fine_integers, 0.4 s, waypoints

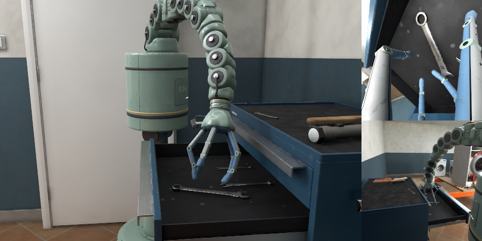R 486 -471 64, 9 -40 -91, 91 39 -8, 71, tips 0 -51 192, 138 -45 166, 21 29 191, -22 31 192, -138 -45 166. Camera 792 -1234 400, -46 86 -20, 88 47 0
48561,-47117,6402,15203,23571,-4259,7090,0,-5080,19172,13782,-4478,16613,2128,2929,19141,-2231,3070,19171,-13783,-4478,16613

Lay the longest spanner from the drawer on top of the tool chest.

48539,-45736,5373,20860,19467,-2337,3920,0,-2941,19174,13930,-4564,16441,1372,1901,19145,-1474,1941,19172,-13930,-4564,16441
